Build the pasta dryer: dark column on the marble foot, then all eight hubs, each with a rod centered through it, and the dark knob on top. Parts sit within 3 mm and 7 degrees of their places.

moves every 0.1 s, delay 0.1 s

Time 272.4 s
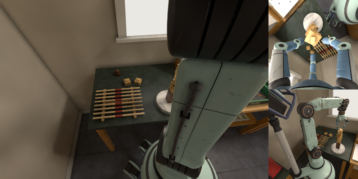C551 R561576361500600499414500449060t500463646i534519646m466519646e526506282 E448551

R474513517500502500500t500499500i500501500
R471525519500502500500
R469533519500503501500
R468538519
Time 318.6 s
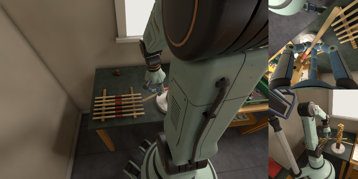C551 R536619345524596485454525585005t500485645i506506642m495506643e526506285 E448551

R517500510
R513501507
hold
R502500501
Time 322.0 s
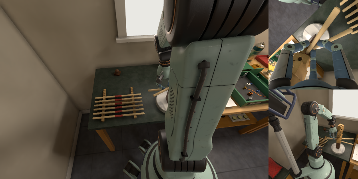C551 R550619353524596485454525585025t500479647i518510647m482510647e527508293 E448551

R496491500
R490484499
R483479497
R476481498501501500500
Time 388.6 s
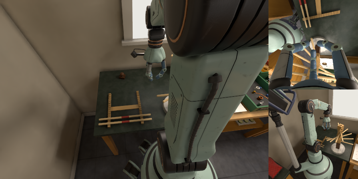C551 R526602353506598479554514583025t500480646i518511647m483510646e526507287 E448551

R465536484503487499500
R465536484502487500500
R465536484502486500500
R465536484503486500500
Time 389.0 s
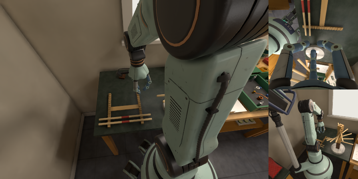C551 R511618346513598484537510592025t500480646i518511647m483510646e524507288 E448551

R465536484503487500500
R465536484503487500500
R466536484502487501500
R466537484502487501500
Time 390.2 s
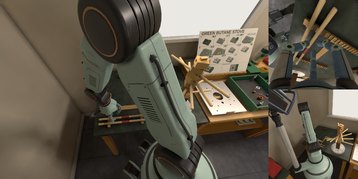C551 R475656330518598502489500599025t500480646i518511647m483510646e499519303 E448551

hold
hold
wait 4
R501505500
R501510500
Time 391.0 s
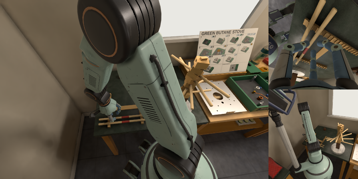C551 R475656330518598502489500599025t500480646i518511647m483510646e499519303 E448551

R500513501
R500513500t500504500i497498500m503498500
R500510500t500504498i494496497m505497498
R500507500t500503500i497498500m502498500
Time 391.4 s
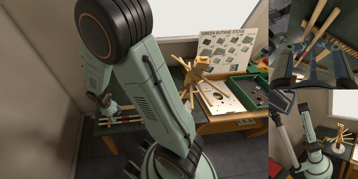C551 R475661330518598502489500599024t500480646i517510647m483510646e496522305 E448551

R500503500t500505498i493496497m506496497
R500501500t500511495i487492493m513493493
Rt500515492i483489489m517490489
Rt500515492m512491492
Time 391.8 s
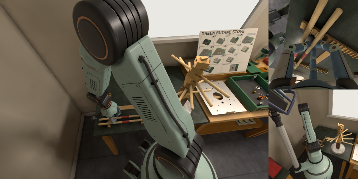C551 R475662330518598502489500599011t500484646i510508644m490507644e495523306 E448551

Rt500516492i492490494m509491494
Rt500517491i493489494m509490493
Rm509489493
Rm512490491
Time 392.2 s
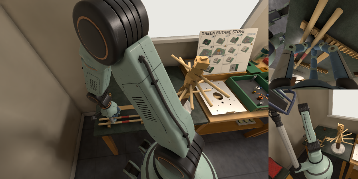C551 R475662330518598502489500599005t500485645i505506642m493506642e495523306 E448551

hold
Ri494488494
R500500500
R500494500
R500486500i495487494
R501477501t500516492i488490491m512490491
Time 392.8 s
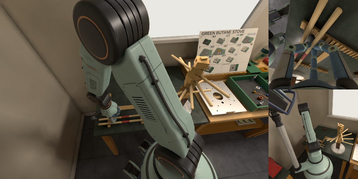C551 R476661330518598502489500599005t500485645i506506642m494507642e497521304 E448551

R502470504
R504467514499501500500
R507466525499503500500
R510465533499503499500
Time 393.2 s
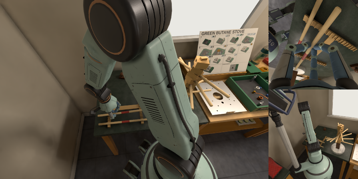C551 R477647334517599501490501600005t500485645i505506642m494507643e506515300 E448551

R512464536499503499500
R513462537499504499500
R513462538499504499500
R515462537499506499500
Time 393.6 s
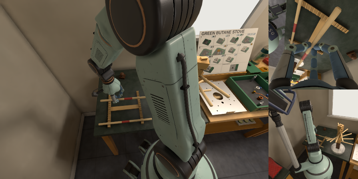C551 R482631350517598498496503600005t500485645i505506642m494507643e513513300 E448551

R517463535498508499500
R520463534497509499500
R522462532497511500500
R526462530496513500500
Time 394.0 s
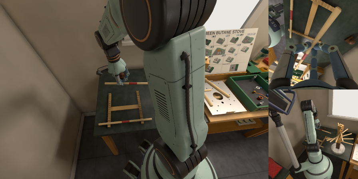C551 R490614365517598492508507599005t500485645i505506642m494507643e516512302 E448551

R528462528496515500500
R529464526495517500500
R531465524494518500500
R532465523494519501500
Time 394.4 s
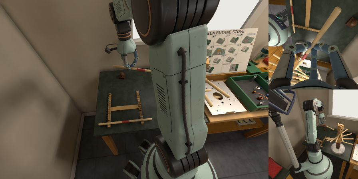C551 R502597376512598481531514594005t500485645i505506642m494507643e519514309 E448551

R532466521495519502500
R528471518496516502500
R524475516496514501500
R518481512497511501500
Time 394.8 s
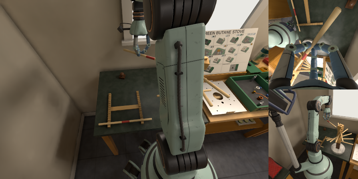C551 R513584384504596473551521583005t500485645i505506642m494507643e523516315 E448551

R511489508498507500500
R505496503
R501499501
hold
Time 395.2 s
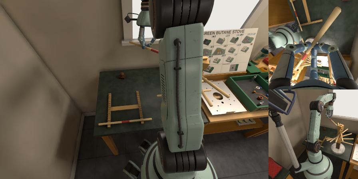C551 R518578387500595470560524576005t500485645i505506642m494507643e525518319 E448551

hold
hold
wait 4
R505502502500500501500
R510504504501501502500
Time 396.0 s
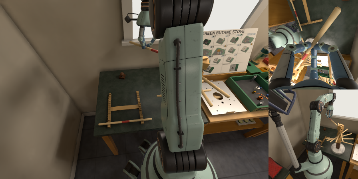C551 R519579387500595470560524576005t500485645i505506642m494507643e525518320 E448551

R513504504
R514504502501501501500
R512502498
R509500495
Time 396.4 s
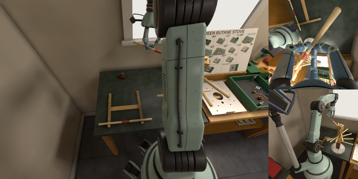C551 R524580389497596471560525576005t500485645i505506642m494507643e527518320 E448551

R506500495
R505500496
R506500496
R507500495
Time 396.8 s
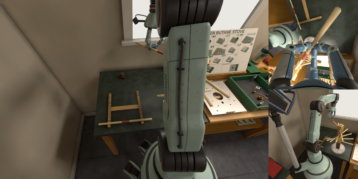C551 R527580387497596472561524576005t500485645i505506642m494507643e528517318 E448551

R507500495
R507499495
R504500497
hold
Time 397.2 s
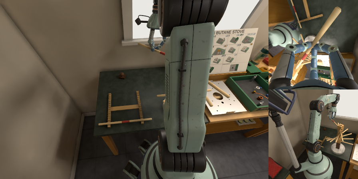C551 R530580384497596472561524576005t500485645i505506642m494507643e529516316 E448551

hold
hold
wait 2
R505500496
R511500492
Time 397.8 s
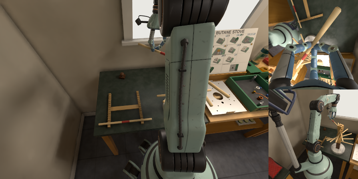C551 R530580384497596471561524576005t500485645i505506642m494507643e529516316 E448551

R516499489
R518499487
R519500486
R519500485
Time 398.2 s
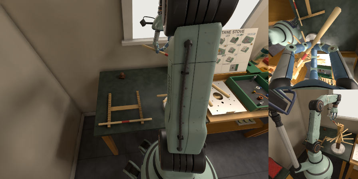C551 R536580380497596472560525576005t500485645i505506642m494507643e530514312 E448551

R519500485
R520500485
R520500486
R519500486
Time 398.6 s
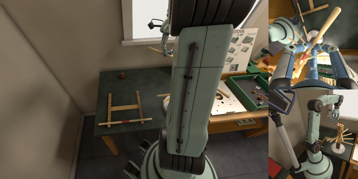C551 R545580373497596472560525576005t500486645i505506642m494507643e531511306 E448551

R519500486
R518500486
R515500489
R510500492
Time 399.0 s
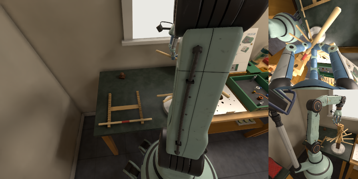C551 R554581367496596472560525576005t500486645i505506642m494507643e532509302 E448551

R506500496
hold
hold
hold
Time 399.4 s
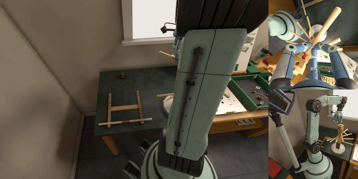C551 R556581365497596472560525576005t500486645i505506642m494507643e532509301 E448551

hold
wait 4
R503500497
R507501494
R509500493
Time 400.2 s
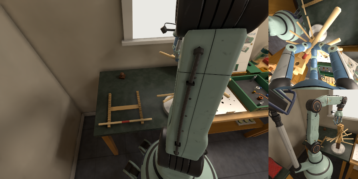C551 R556581365497596471560525576005t500486645i505506642m494507643e532509301 E448551

R509500493
R509500493
R508500493
R508500494
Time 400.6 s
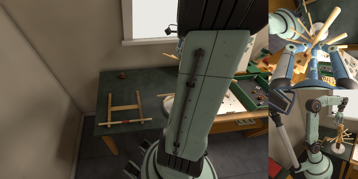C551 R560581362497596472561525576005t500486645i505506642m494507643e533509299 E448551

R506500496
R503500498
hold
hold
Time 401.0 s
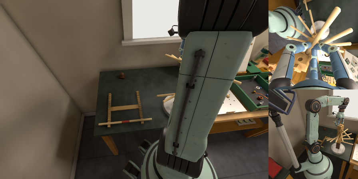C551 R563581360497596472561525576005t500486645i505506642m494507643e533508298 E448551

Rt500515492
Rt500510495i494493495m507493495
Rt500501499i504499501m496499501
Rt500495501i511503504m489503504
Rt500494501i513504504m488503504
Rt500495501i512504504m489504503
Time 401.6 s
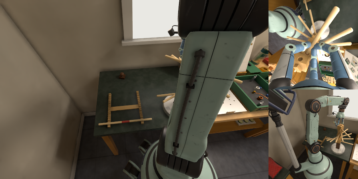C551 R563581360497596472561525576014t500482646i511508644m488508645e533508298 E448551

Ri506502502m495502501
Ri501501500m499501500
Rt500501500
Rt500501500
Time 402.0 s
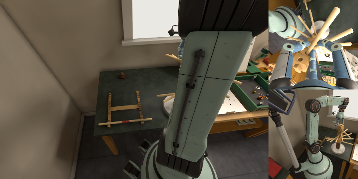C551 R563581360497596471561525576026t500479647i518510646m482510646e533508298 E448551

hold
R500499500
R500493503
R498486506
R492480511
R485477514500499500500
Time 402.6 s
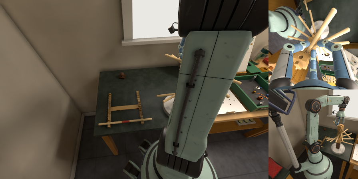C551 R562578361497596472561524576025t500480647i518510646m482510646e533508299 E448551

R479476507500497499500
R476479497501495499500
R475489490502494499500
R474501487502493499500
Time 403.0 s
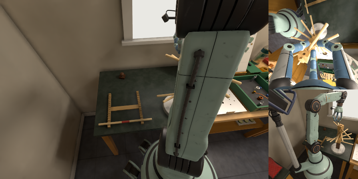C551 R553567363500596473557523579025t500480647i518511646m482510646e530508295 E448551

R472516486501492499500
R471529485502492499500
R469537484502492499500
R467539483502492499500
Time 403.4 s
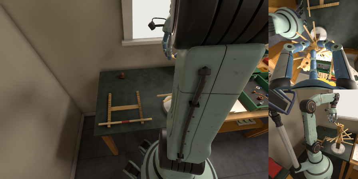C551 R542574358505597475548520585025t500480647i518511646m482510646e527507288 E448551

R466540483503491500500
R467539482503491500500
R467540482503491500500
R467540482503491500500
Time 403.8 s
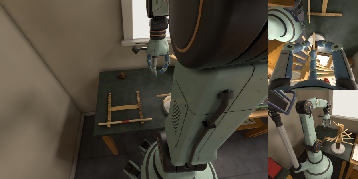C551 R526594349511597480535515592025t500480647i518511646m482510646e527506279 E448551

R467540482503492500500
R467539483503492500500
R467539483503491500500
R466540482502491500500
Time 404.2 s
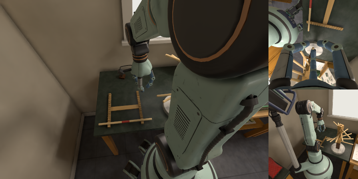C551 R512612341515598486523511597025t500480647i518511646m482510646e527506281 E448551

R466540482502491501500
R467540483503491501500
R467541483503491501500
R466541482503491501500
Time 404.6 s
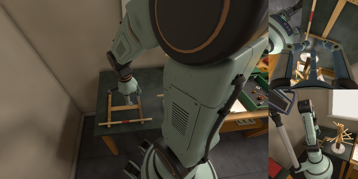C551 R500627335517598491511507599025t500480647i518511646m482510646e524507287 E448551

R467540482503492501500
R468539483502492501500
R470537484502492501500
R473532486502493501500
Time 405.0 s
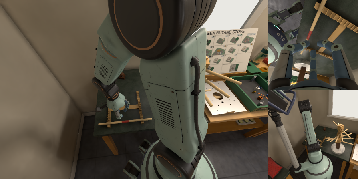C551 R485645327518598498498503600025t500480647i518511646m482510646e511512296 E448551

R481522491501495501500
R488514495501497501500
R495507498
hold
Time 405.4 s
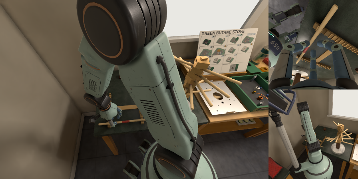C551 R477655322518598502489500599025t500480647i518511646m482510646e500517300 E448551

R500500500
hold
hold
hold
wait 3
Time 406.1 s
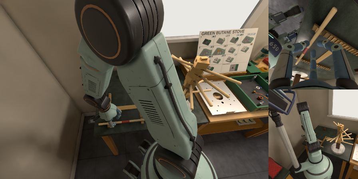C551 R476656322518598502489500599025t500480647i518511646m482510646e500518300 E448551

R500505500
R500510500
R500512500
R500512500t500504500i496498500m503498500
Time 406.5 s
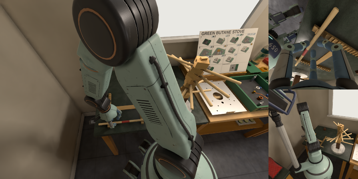C551 R476659322518598502489500599025t500480647i518511646m482510646e498519301 E448551

R501510500t500505499i495497498m506497498
R500507500t500503500i497498500m503498500
R500504500t500505498i493496497m507496497
Rt500510495i489493494m511493494
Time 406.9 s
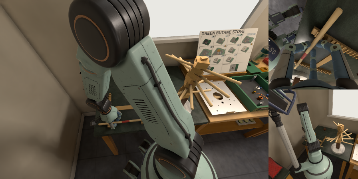C551 R476663322518598502489500599016t500483646i513508645m487508646e495521303 E448551

Rt500511495i489493494m512492493
Rt500512494i492493495m508493495
Ri497493497m502495498
Rt500512494i497492497m502494498
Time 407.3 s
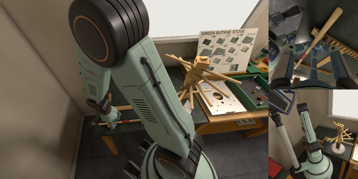C551 R476663322518598502489500599007t500484646i507507643m494506642e495521303 E448551

Ri498492497
hold
Rt500513493i498491497m501493498
hold
R500499500
R500494500t500514493i499490497m500492498
R500488500
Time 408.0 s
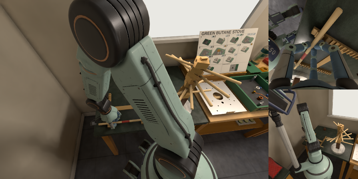C551 R476662322518598502489500599007t500484646i507507643m494506642e495521303 E448551

R500479501
R499471503t500515492i500490498m499492499
R498469511499504500500
R496469521497508499500t500517490i498489496m501490497
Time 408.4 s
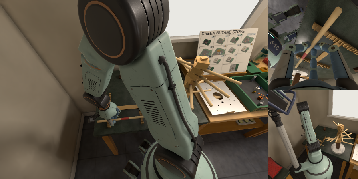C551 R476650325517599501492501600007t500484646i508506643m493506643e504515298 E448551

R496466529496510499500t500514493i489492492m510492492
R497463533497511500500t500516491i487491490m512491490
R503460532497510500500
R511459528497508499500t500517492i488490492m512490491
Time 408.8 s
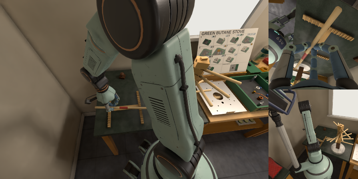C551 R475636336517598494505505600005t500485645i506506642m494506642e509513298 E448551

R518458523499506499500
R522457519499505499500
R524457517499504500500
R524458517499504499500
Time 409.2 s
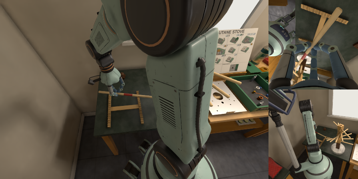C551 R483618345516598489514508599005t500485646i505506642m494506643e516510295 E448551

R524458517499504499500
R524458517499504499500
R525457517499504499500
R524458517499503499500
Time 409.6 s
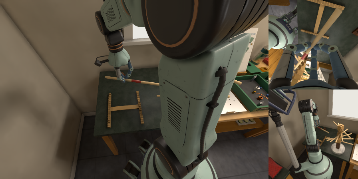C551 R495596354515598487521510597005t500485646i505506642m494506643e523507289 E448551

R524458517499503499500
R524459517499504499500
R521464515499504499500
R518469513499503499500
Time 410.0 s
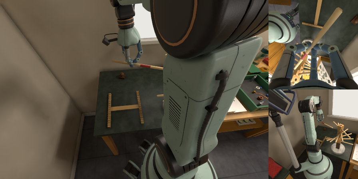C551 R504580360514598485526511596005t500485646i505506642m494506643e524507288 E448551

R512478510499502499500
R508487506
R504494503t500514493i492492494m510491493
Rt500511494i495493496m507493495
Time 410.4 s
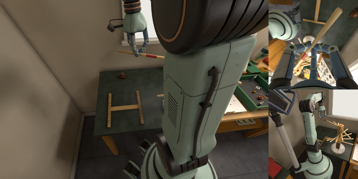C551 R509572363514598483528512595005t500485646i505506642m494506643e524507290 E448551

hold
R500500500
hold
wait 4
R504501504
